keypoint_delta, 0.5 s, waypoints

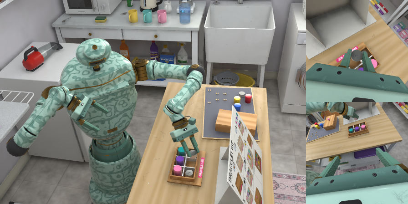R -309 911 1082, 77 62 -15, -22 4 -98, 110. L 89 1038 976, 35 75 -56, -86 2 -51, 32. Base. Camera 2013, -5 61 79, 100 8 0

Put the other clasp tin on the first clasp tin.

R500500500500500500500501500 L482540459519500513465501478 B500500500
